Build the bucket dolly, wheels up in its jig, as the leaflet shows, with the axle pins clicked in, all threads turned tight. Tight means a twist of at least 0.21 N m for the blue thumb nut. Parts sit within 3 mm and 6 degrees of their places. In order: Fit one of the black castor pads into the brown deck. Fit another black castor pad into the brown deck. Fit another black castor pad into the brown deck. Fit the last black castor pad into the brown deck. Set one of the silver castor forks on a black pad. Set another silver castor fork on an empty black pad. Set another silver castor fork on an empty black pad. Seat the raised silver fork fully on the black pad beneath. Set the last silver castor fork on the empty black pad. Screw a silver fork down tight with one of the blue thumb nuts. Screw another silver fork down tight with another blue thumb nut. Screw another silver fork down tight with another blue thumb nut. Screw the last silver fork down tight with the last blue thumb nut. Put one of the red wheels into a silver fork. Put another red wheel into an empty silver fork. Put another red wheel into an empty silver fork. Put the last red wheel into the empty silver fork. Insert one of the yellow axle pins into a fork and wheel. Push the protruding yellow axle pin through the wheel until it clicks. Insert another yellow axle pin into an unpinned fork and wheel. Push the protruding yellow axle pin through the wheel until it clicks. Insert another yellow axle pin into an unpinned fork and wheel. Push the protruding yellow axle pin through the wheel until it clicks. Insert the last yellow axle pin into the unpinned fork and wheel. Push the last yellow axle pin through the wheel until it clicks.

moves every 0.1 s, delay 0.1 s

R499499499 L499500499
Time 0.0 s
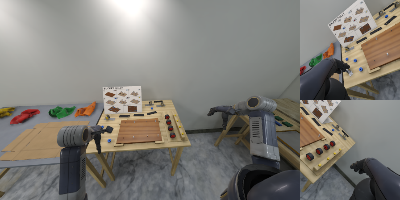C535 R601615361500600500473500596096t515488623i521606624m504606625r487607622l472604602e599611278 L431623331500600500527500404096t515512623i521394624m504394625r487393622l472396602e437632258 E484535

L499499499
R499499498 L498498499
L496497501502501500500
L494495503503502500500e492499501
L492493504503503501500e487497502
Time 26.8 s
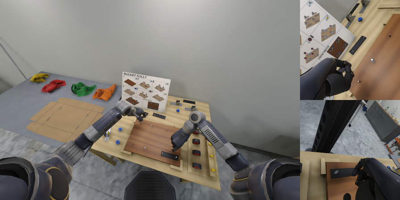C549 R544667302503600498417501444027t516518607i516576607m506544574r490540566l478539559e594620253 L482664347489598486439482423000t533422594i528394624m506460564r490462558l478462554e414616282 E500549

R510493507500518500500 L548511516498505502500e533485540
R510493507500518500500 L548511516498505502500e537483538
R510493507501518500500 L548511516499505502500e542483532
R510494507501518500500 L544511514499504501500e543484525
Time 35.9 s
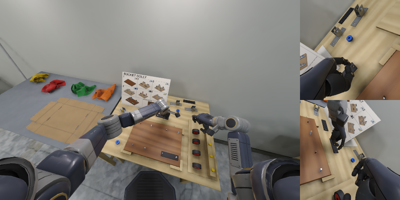C549 R575649326499600500458500591027t516518607i516576607m506544574r490540566l478539559e578628234 L526675354487597478451474416000t533422594i529391621m506460564r490462558l478462554e452605303 E500549

hold
L499504499
L498509499
L499511499
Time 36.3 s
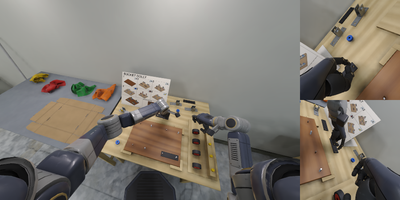C549 R575649326499600500458500591027t516518607i516576607m506544574r490540566l478539559e578628234 L526676354487597478452474416000t533422594i529391621m506460564r490462558l478462554e453605303 E500549

L499510499
L499510499
L499509500
L499507499
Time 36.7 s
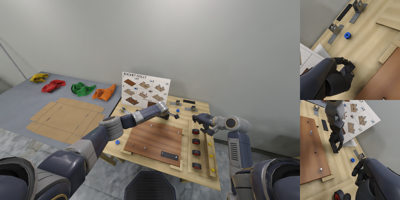C549 R575649326499600500458500591027t516518607i516576607m506544574r490540566l478539559e578628234 L525681354487597478452474416000t533422594i529391621m506460564r490462558l478462554e455606302 E500549

L499505499
hold
hold
L500503497i500501501
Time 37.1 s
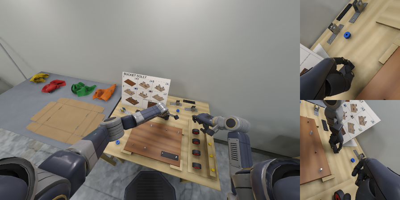C549 R575649327499600500458500591027t516518607i516576607m506544574r490540566l478539559e578629235 L526682355488597479451476416000t533422594i529390621m506460564r490462558l478462554e455607302 E500549

L502503497
L503503496i500501501
L505503495
L507503494
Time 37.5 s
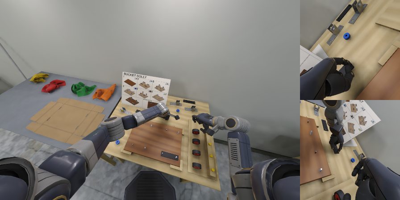C549 R575649327500600500458500591027t516518607i516576607m506544574r490540566l478539559e578628235 L528682354488597479451476416000t533422594i528389621m506460564r490462558l478462554e457606302 E500549

L508503494
L505503495
Li502502501
hold
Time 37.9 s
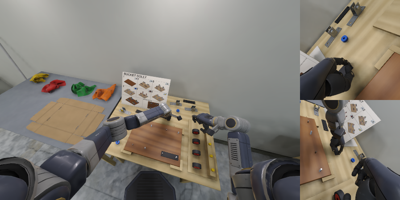C549 R575649327499600500458500591027t516518607i516576607m506544574r490540566l478539559e578628235 L531682353488597479452476416000t533422594i528389621m506460564r490462558l478462554e459606302 E500549

Li502502500
Li502501500
Li501502500
Li501503501
L500503497
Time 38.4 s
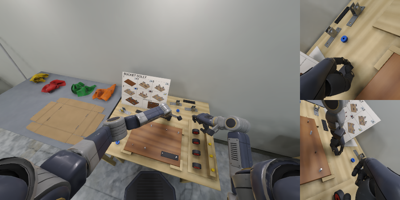C549 R575649326500600500458500591027t516518607i516576607m506544574r490540566l478539559e578628235 L531682353488597479452476416000t533422594i529389621m506460564r490462558l478462554e459606302 E500549

L502503496
L506503495i501503501
L509503494
L512503493i501503501
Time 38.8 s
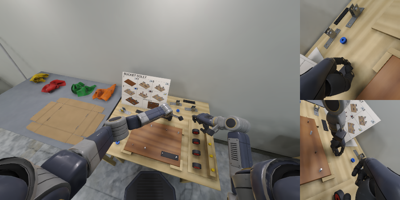C549 R575649327500600500458500591027t516518607i516576607m506544574r490540566l478539559e579628235 L534682353488597479452476416000t533422594i528391621m506460564r490462558l478462554e462605302 E500549

L514503492
L513502493i501501501
L510499495i500499500
L505498496i500498499
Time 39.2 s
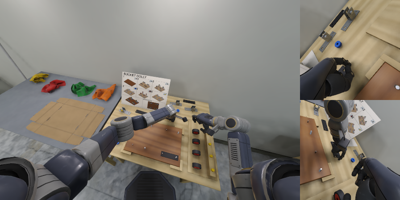C549 R574649326499600500458500591027t516518607i516576607m506544574r490540566l478539559e578628234 L539683350487597478452475416000t533422594i529392622m506460564r490462558l478462554e468603300 E500549

L500497498i500498499
L497494500
L498492500
L499486498e495495506
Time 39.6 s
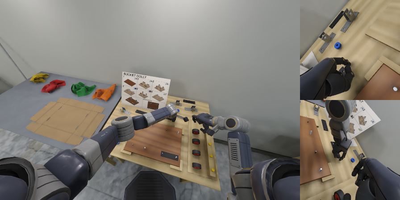C549 R574649326500600500458500591027t516518607i516576607m506544574r490540566l478539559e578628234 L540681350487597478452474416000t533422594i529390621m506460564r490462558l478462554e467603301 E500549

L499480498
L498485499
L498494500
L499498499
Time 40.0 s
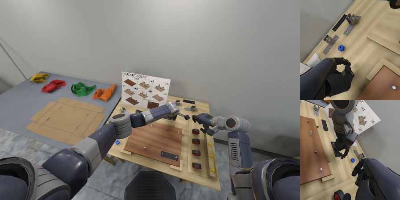C549 R574649326499600500458500591027t516518607i516576607m506544574r490540566l478539559e578628234 L539676350487597478452474416000t533422594i529390621m506460564r490462558l478462554e465602303 E500549

hold
hold
L494499500
L486499502500499500500
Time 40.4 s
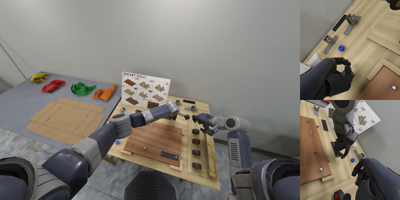C549 R574649326499600500458500591027t516518607i516576607m506544574r490540566l478539559e578628234 L539675350487597478452474416000t533422594i529390621m506460564r490462558l478462554e464602303 E500549

L476499505500498500500
L467498507500497500500
L458497509500495500500
L451496511500493500500e461507499
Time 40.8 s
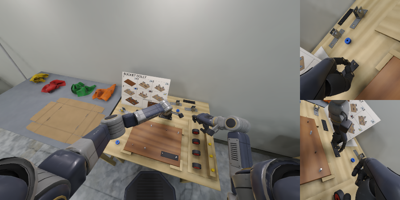C549 R574649326499600500458500591027t516518607i516576607m506544574r490540566l478539559e578628234 L525675354488597477456475414000t533422594i529390621m506460564r490462558l478462554e452605303 E500549

L448496511500493500500e460506496
L447497511500493500500e463506493
L447498512500492500500e466506491
L448497512500493500500e469505491
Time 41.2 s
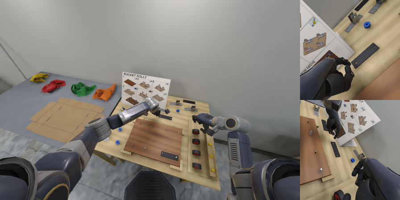C549 R575649326499600500458500591027t516518607i516576607m506544574r490540566l478539559e578629234 L503674359491597477466475409000t533422594i529390621m506460564r490462558l478462554e435609300 E500549

L451498511499494500500e474504491
L456500510499494500500e479502491
L467503507500496500500e485501493
L479506504500498501500
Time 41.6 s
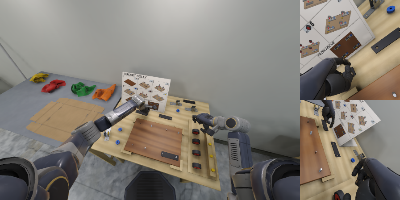C549 R575649326500600500458500591027t516518607i516576607m506544574r490540566l478539559e578629234 L485674364494597475473475407000t533422594i529390621m506460564r490462558l478462554e425610296 E500549

L489505501500499501500
hold
hold
L499504497
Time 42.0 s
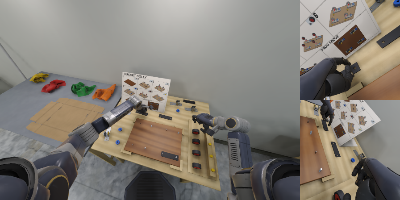C549 R575650326500600500458500591027t516518607i516576607m506544574r490540566l478539559e578629234 L482675364493597475475474407000t533422594i529390621m506460564r490462558l478462554e424610295 E500549

L499508495
L498510494
L498510494500499500500
L499510496
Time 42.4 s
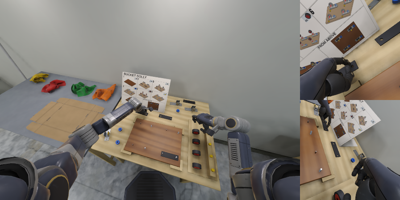C549 R575649326500600500458500591027t516518607i516576607m506544574r490540566l478539559e578629234 L481680362493597475475474407000t533422594i529390621m506460564r490462558l478462554e424612293 E500549

L500509498
L500507499
L499505499
hold
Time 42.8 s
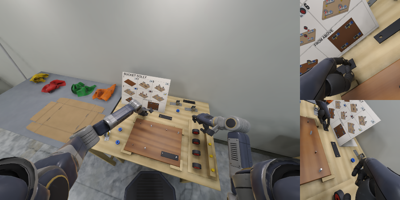C549 R575649326500600500458500591027t516518607i516576607m506544574r490540566l478539559e578629234 L481682362494597476475475406000t533422594i529390621m506460564r490462558l478462554e425613293 E500549

L499504498
L501503498
L502503497
L504503496
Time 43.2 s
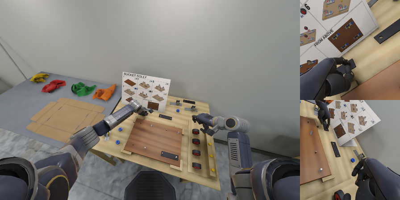C549 R575650327500600500458500591027t516518607i516576607m506544574r490540566l478539559e578629235 L482682363494597477475476406000t533422594i528390621m506460564r490462558l478462554e425613293 E500549

L507503495
L509503495
L510503494i501502501
L507503495
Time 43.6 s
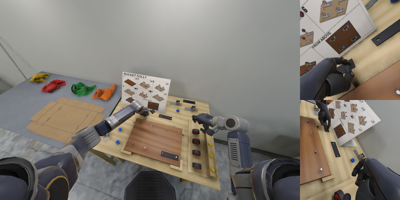C549 R575650327500600500458500591027t516518607i516576607m506544574r490540566l478539559e578629235 L485682362494597477475476406000t533422594i528388621m506460564r490462558l478462554e427613293 E500549

Li501503502
Li502504502
hold
Li502502500
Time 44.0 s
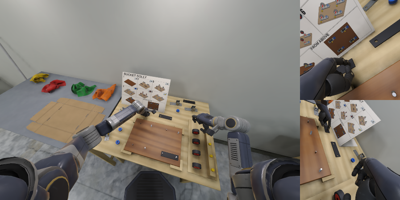C549 R575650327500600500458500591027t516518607i516576607m506544574r490540566l478539559e578629235 L486682361494597477475476406000t533422594i529389621m506460564r490462558l478462554e427613294 E500549

hold
Li501503501
Li500504502
Li500505502
L502503497
L504503496i500504501
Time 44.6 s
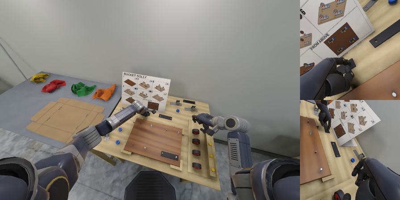C549 R575649327500600500458500591027t516518607i516576607m506544574r490540566l478539559e578629235 L487682362494597477475476406000t533422594i529389621m506460564r490462558l478462554e428613294 E500549

L509503494i500504501
L513503493
L517503493
L520503493e513496508
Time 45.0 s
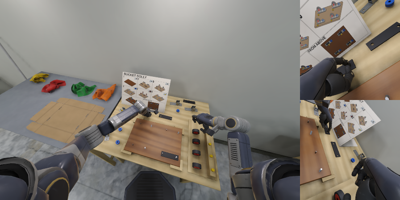C549 R575649327500600500458500591027t516518607i516576607m506544574r490540566l478539559e579629235 L492682360494597477475476406000t533422594i528391622m506460564r490462558l478462554e431613295 E500549

L521503492e514496508
L521503492i502502501e515497507
L521503492e516497506
L522503492i502501500e517496506
